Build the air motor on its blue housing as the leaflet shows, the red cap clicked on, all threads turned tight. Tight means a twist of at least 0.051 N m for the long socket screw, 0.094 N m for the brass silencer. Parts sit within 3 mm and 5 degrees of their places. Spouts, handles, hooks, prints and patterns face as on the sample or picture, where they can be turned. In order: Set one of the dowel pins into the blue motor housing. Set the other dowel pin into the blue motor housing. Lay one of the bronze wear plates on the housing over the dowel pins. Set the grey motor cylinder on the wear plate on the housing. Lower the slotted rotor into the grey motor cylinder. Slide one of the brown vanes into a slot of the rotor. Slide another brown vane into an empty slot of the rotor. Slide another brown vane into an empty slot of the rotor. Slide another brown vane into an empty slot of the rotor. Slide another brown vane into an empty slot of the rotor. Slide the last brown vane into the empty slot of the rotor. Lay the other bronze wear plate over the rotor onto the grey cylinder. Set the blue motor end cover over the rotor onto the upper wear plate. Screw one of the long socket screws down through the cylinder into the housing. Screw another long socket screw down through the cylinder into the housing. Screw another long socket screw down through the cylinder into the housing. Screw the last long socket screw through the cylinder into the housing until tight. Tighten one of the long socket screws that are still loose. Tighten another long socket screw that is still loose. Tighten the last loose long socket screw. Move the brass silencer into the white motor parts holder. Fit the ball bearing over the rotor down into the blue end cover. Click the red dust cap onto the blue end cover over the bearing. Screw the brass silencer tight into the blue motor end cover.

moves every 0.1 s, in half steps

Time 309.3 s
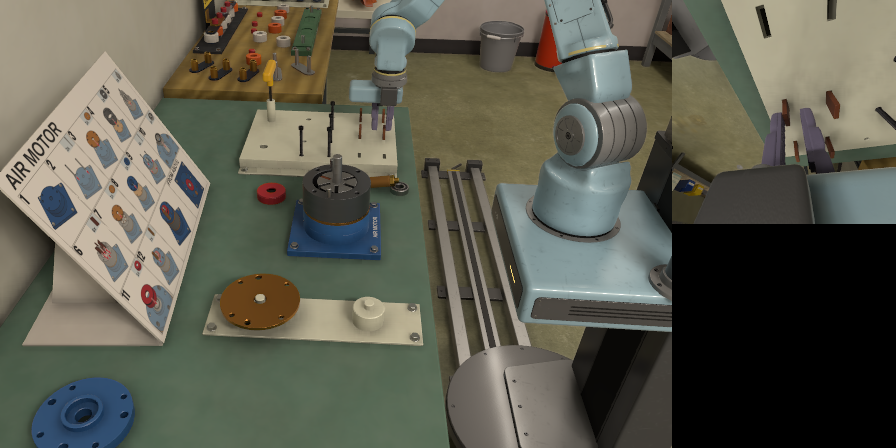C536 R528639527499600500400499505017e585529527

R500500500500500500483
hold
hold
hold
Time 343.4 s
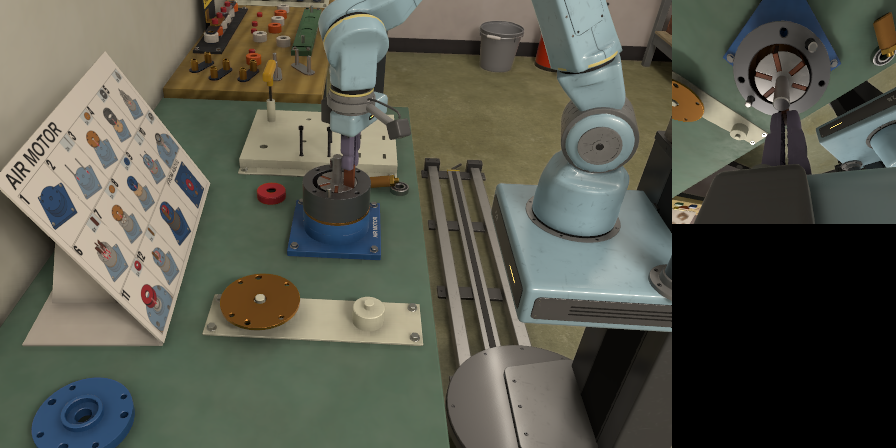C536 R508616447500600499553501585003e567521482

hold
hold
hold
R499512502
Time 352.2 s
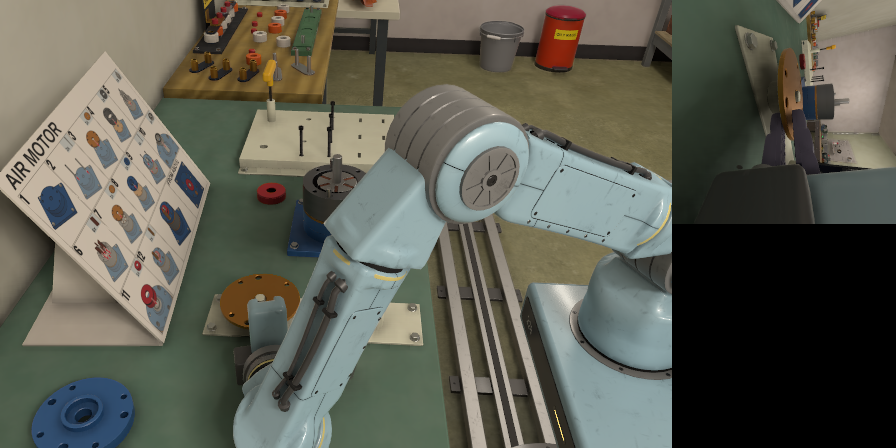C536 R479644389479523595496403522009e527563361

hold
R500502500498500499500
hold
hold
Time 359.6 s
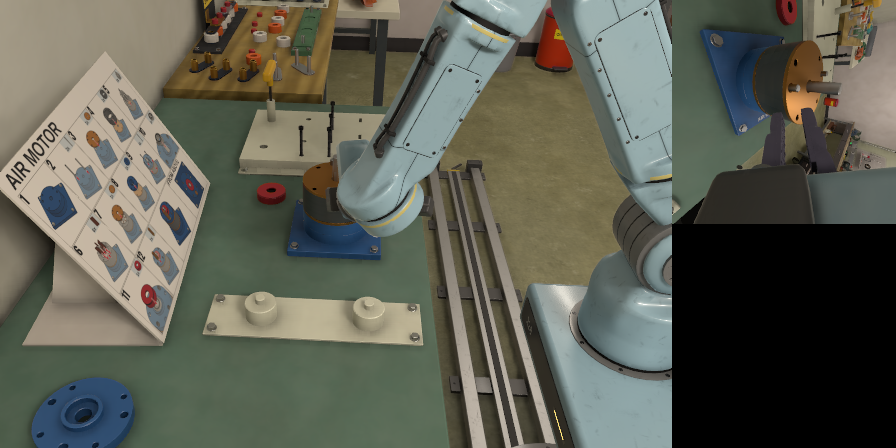C536 R506623434483557580489418556018e557524400

R502488489
hold
hold
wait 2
R500500500
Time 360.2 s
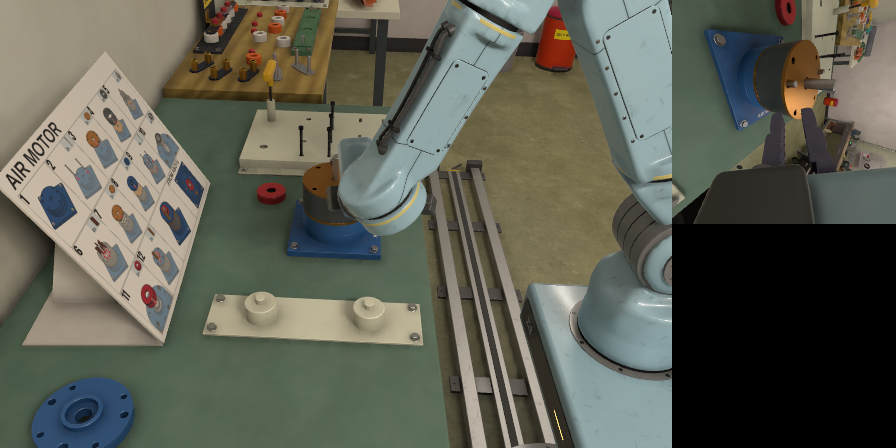C536 R507622433483557580489418556018e558523399

R500498500
R500492500e500490506
R500478500e499476504
R500464500e502462501
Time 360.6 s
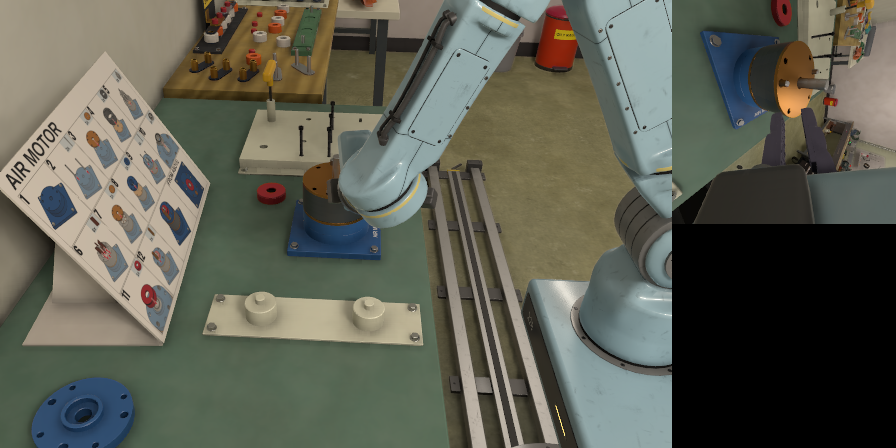C536 R507618433483557580489418556018e558521400

R501452498e506456500
R500448500e510452501
R500454500e504458501
R500462500e500462500
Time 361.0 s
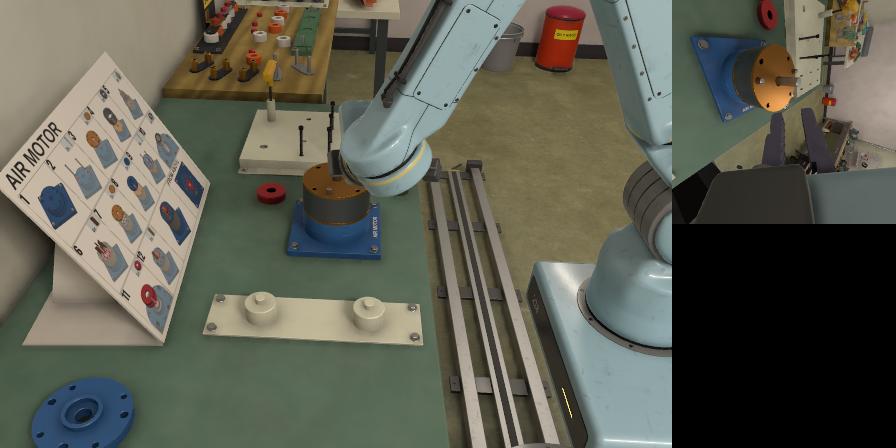C536 R507607433483557580489418556018e560511400

R500462500e498460499
R500462500e498460499
R500462500e497460500
R500464500e497462500
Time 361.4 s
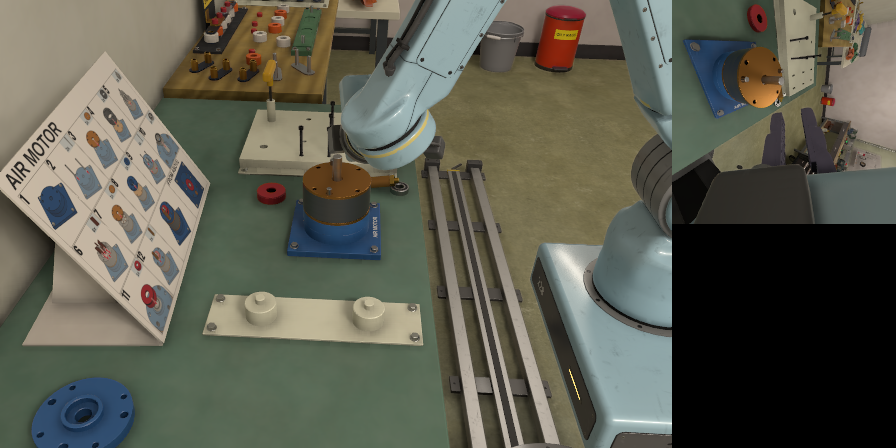C536 R507599433483557580489418556018e560502400

R500470500e492464501
R500484500e492478501
hold
hold
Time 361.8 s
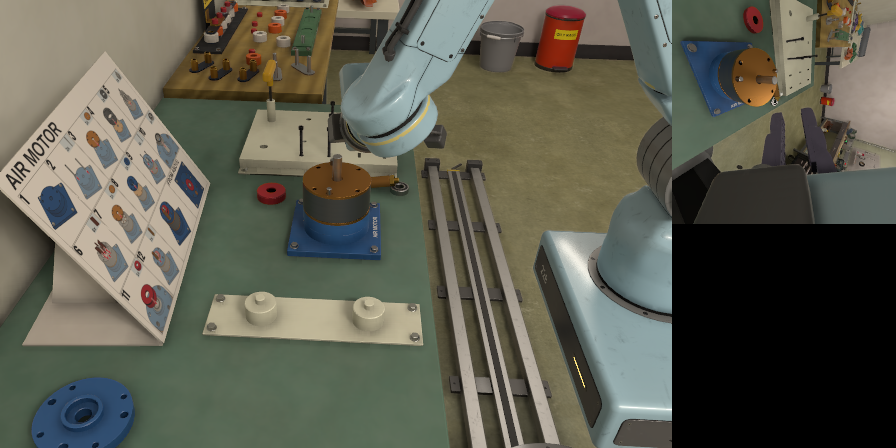C536 R507596433483557580489418556018e558497400

hold
hold
R485508484494498498540
R469518465488496495500
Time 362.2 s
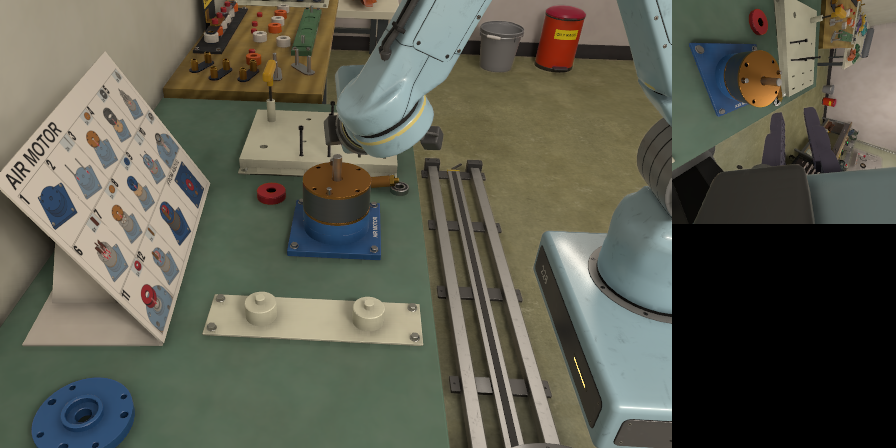C536 R504597430483560578488420559025e558498400

R455528448485494493500
R443534435481494491500
R435540425477494490500
R435540425475492492500
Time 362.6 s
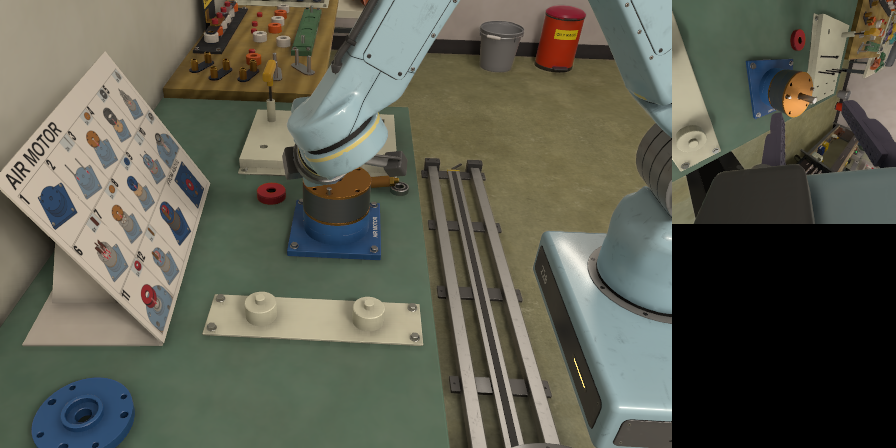C536 R492605415484572567480431569058e549503398

R435540425475492492500
R435540425477492490500
R435538425478492492500
R435538425477492493500e451548505
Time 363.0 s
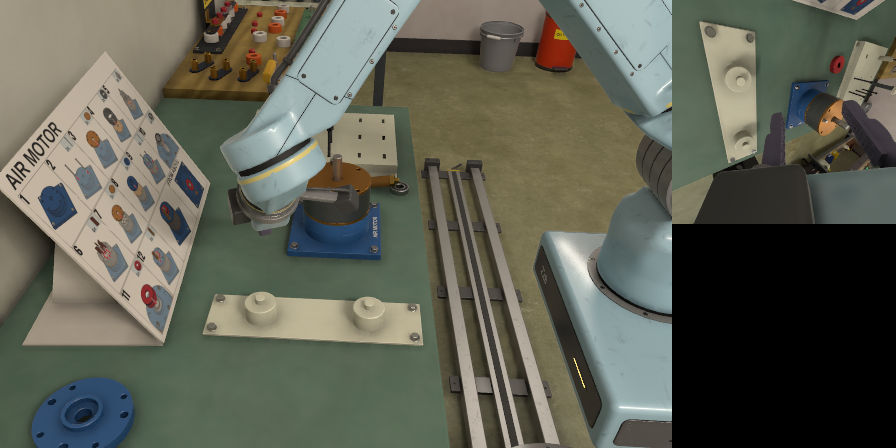C536 R477614398485584552471446579058e539512397

R435538425475492492500
R435538425475492492500
R435538422475492492500
R436538424477492490500
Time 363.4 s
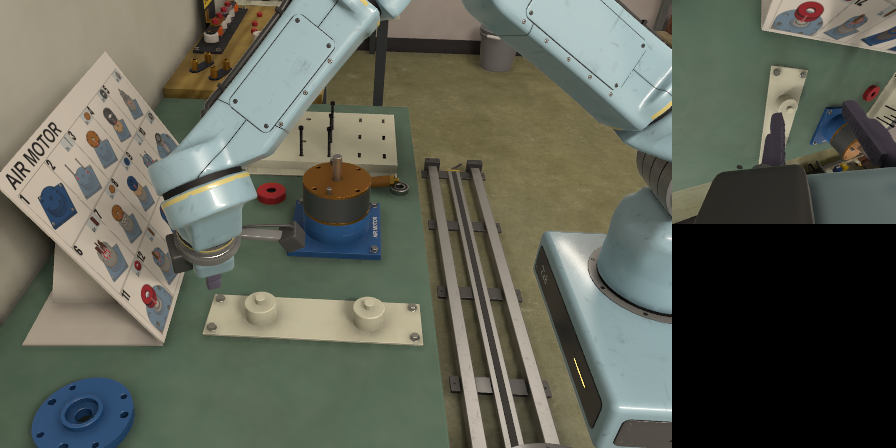C536 R463622381489593535463463585058e528525397

R434540424477492490500
R435538425477494493500
R436536424477494493500
R438536425477492493500
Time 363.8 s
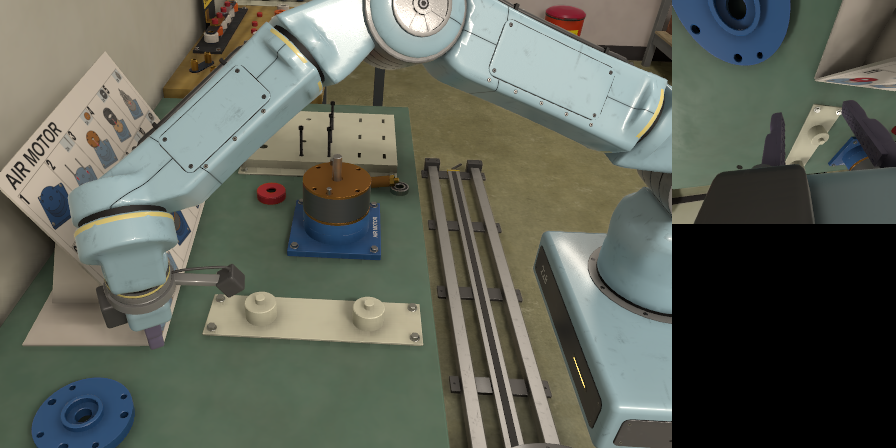C536 R449630365494598518456482588058e517542393

R441536431478492492500
R447530439480494493500
R454526447484496494500
R461522453485496495500
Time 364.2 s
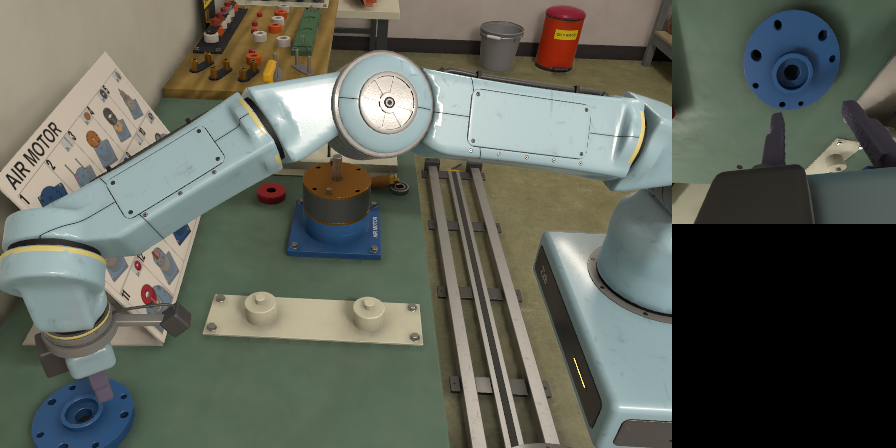C536 R438637352499600504452497587058e511563384

R470518464489496498500
R480510480493498499500
R491504489
hold
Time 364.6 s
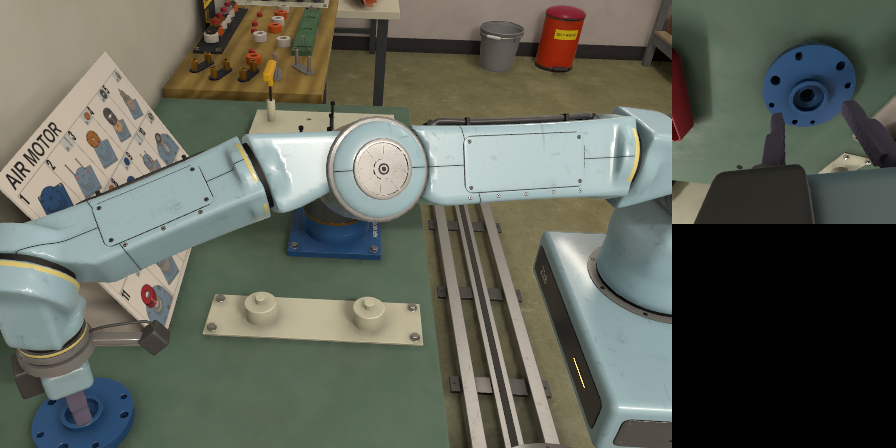C536 R435639347500600499450501587058e510576377

R498500499500500500500
hold
hold
hold
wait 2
